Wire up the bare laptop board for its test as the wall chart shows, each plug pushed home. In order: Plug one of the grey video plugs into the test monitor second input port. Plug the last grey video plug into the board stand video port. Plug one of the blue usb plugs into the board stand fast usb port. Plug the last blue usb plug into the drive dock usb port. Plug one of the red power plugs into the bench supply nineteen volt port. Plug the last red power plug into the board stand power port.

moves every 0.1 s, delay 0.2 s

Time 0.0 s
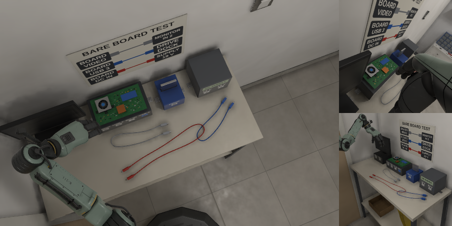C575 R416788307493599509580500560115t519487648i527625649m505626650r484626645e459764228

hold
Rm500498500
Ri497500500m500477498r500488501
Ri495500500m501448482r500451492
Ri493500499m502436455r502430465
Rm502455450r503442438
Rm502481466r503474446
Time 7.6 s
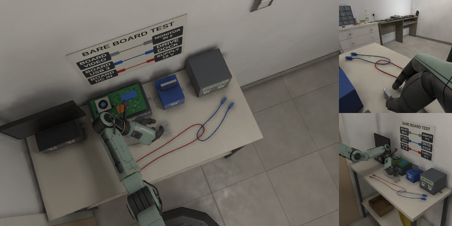C575 R485841328539581544575500434011t520535649i520578650m508552590r487548580e478782247

R503503501500501500500
R506506502
R509511503500501500500
R510515504500501501500
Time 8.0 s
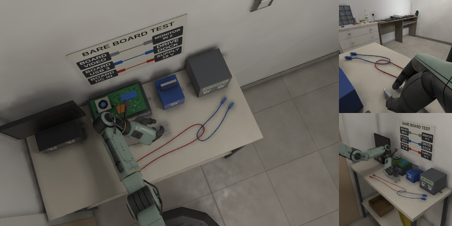C575 R486842328540581544575499434011t520535649i520578650m508552590r487548580e478782247

R507515503500501501500
R504512502
R502508501
R500505500
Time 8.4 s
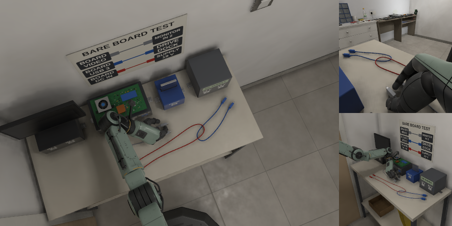C575 R490849330540581543574500432011t520535649i520578650m508552590r487548580e479780250

R500502500500500500500
hold
R500501500
hold
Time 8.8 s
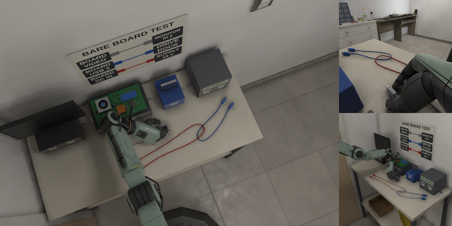C575 R490850330540581543574500432012t520534649i520577650m508552590r487548580e479778251

Rt499499500
Rt499502500i500498500
Rt499506500i501495500
Ri501494500
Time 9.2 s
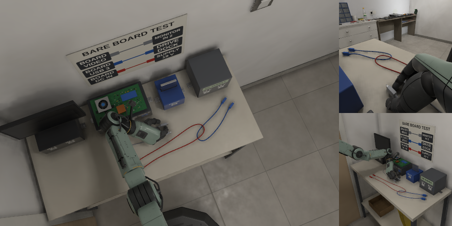C575 R490850330540581543574500432011t520535649i520578650m508552590r487548580e479778251

Rt499506500i501494500
Rt499506500i501494500
Rt499506499i501494500
Rt498507499i500494500
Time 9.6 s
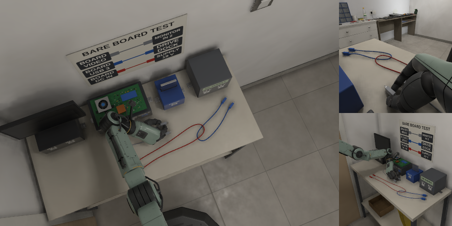C575 R490850330540581543574500432003t521540649i522571651m508552590r487548580e479778251

Rt499505498i500496498
Rt499511496i501490496m500500497r500500497
Rt501516494i503485494m500499496r500500496
Rt501516495m500500496
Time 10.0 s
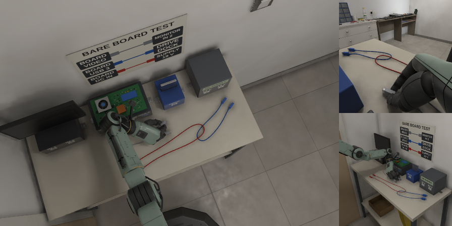C575 R490850330540581543574500432000t521542649i522568651m508552590r487548580e479778251

Ri503485494m500500496r500500496
Rm500500496
Rt501512496i502487495m500500496r500500497
Rt501511497i501489496m500500496r500501497
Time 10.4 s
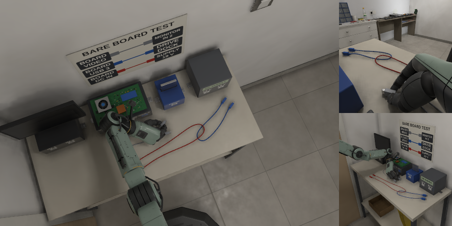C575 R490850330540581543574500432000t520544648i523568650m508552584r487548574e479778251

Rt500506499i500493498m500500496r500501497
R500498500m500500496r500501497
R500495500t501507498i501492497m500501497
R498490498501499501500t501507498i501493498r500501498
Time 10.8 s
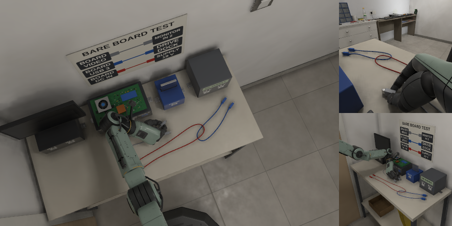C575 R490850330540581543574500432000t520544649i522568650m508552579r486549571e479778251

R495486495502498503500m500501499r500502499
R492486492503496505500i501492498
R490487491504495506500t502509497i502490496r500501499
R489488490505495506500t502510497i502489496
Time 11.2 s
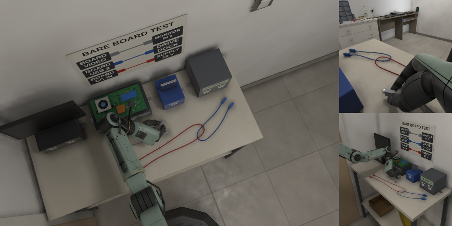C575 R488846329536582546575504434000t520544649i522568650m508553577r486551568e480784247

R486489489505494507500t502512496i502488495
R483490487506493509500t502514496i502486495
R481489485506492510500t502515495i502485495m500501499
R478489483507490512500t503515495
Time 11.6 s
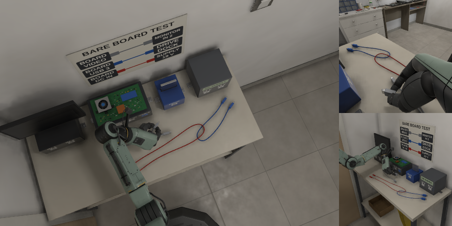C575 R482840324522581554580517442000t520544649i522568650m508553576r486552568e484793236

R474490481507489515500
R470491480507488517500
R468492481507487519500
R467495481506486519500
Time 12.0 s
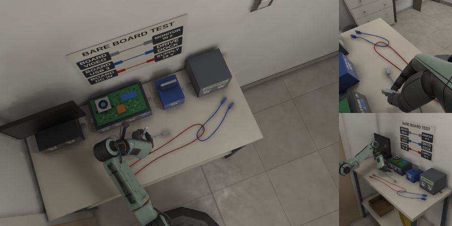C575 R470835317496577564582539457000t520544648i522568650m508554575r486552568e489801222

R465497482505486519500
R464499483504486520500
R464501484502486521500
R464503485501486521500
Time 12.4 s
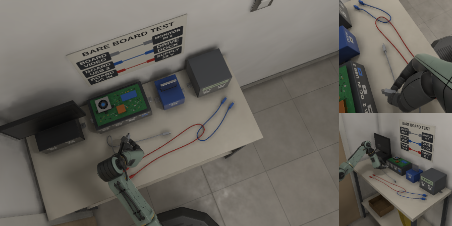C575 R453832308462565566573565478000t520544648i522568650m508554575r486552568e495807210

R463506486501486521500
R461509487500486521500
R460510487498486521500
R460512488497486520500
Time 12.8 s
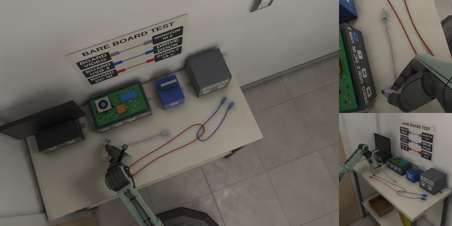C575 R438833302435550557556583491000t520544648i522568650m508554575r486552568e501810202

R460515490497486520500
R461517492496487519500
R464517494495488517500
R469516497496490513500
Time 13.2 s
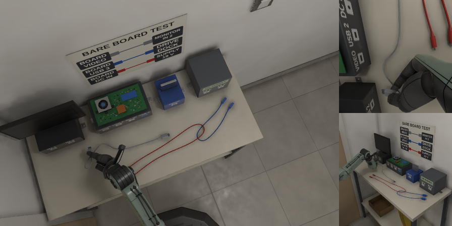C575 R416838295411526538526596496000t520544648i522568650m508554575r486552568e503810199

R477513501497493510500
R485509503498496506500
R493505504499498502500t501515495i503484494
R497502504t501513496i502486495
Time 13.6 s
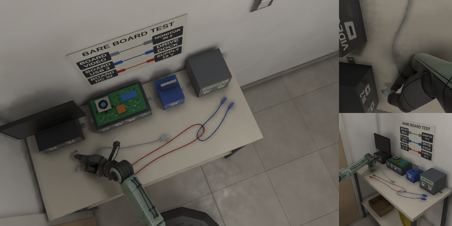C575 R403843293404510525509599494000t520544648i522568650m508554575r486552568e501809204

Rt501508498i502491497
Rt501507498i501493498
Rm500500501
hold
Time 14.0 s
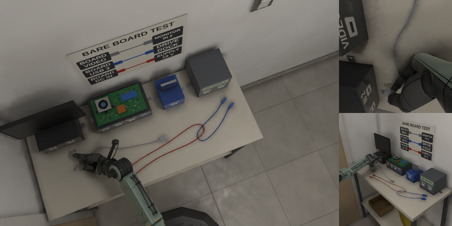C575 R402844294403509524508599493000t519544649i522568650m508554575r486552568e500809206

R500500501499500501500r500500501
R499500503499499502500
R498501506498499503500
R497501509497498504500
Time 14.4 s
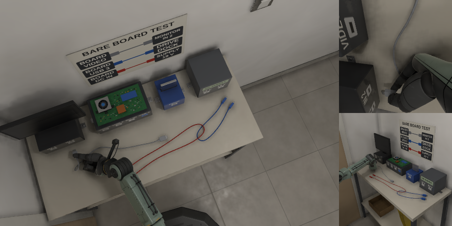C575 R402844295403509523507599492000t519544649i522568651m508554576r486552568e499809206

R496500512496497504500
R496500513496498504500
R496500512497498504500
R497500509498499503500i501492497
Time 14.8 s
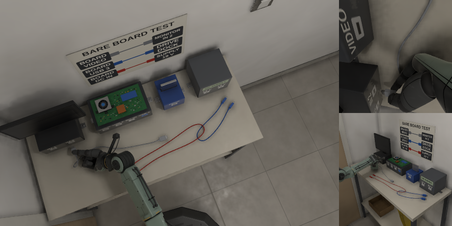C575 R400844299402504520501599488000t519544649i522568651m508554576r486552568e498807211

R498500507t501509498i501490497
R498500506t502510497i502489496r500500499
R498500505t502511496i502488496
R498500503t502512496i502487496
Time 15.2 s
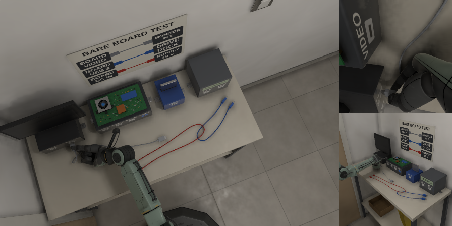C575 R399843303402501519498599485000t519544649i522568650m508554576r486552568e496805217

R498500503500500501500t502513496i502486495
Rt503515496i503484495m500500499
Rt503515495i503483494
hold
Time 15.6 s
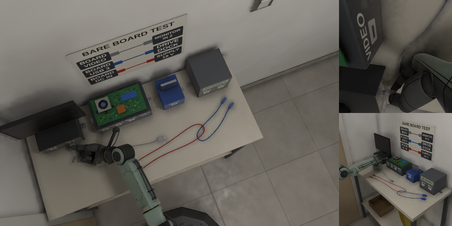C575 R399843303402501519498599484000t518545648i522568651m508554576r486552568e495805218

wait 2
R498499502500500501500t504518494i504480492
R497498503498500502500t504521492i504476490
R496497505497500502500t504522492
R495497506496500502500i504476490
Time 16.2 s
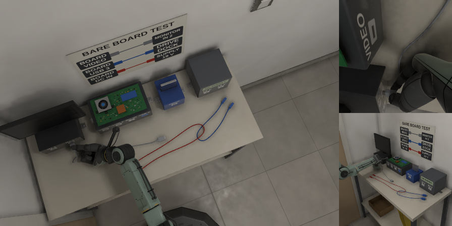C575 R399843303402501518498599484000t518546648i522568651m508554575r486552568e495805218

R495496507497500502500
R495496508498500501500
hold
R495496506
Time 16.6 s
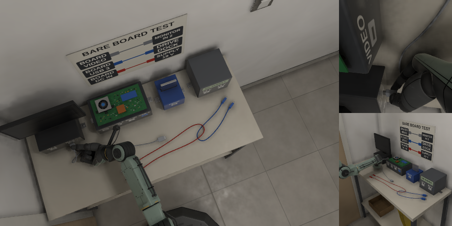C575 R399843304402501518497597478000t517546648i522568651m508554575r486552568e494803220

hold
hold
hold
R495496506500501500500t506525490i505472488
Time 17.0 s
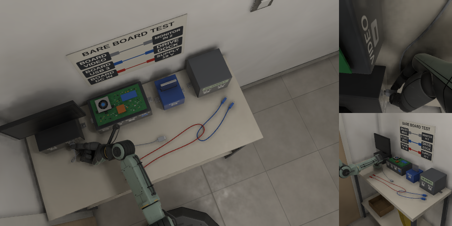C575 R398843304402501518497597476000t516546648i522568651m508554575r486552568e494803221

R495496507499501500500t507530487i506468485
R495495509498501500500i506467484
R494494510498500500500t507530487
R493494510499500500500
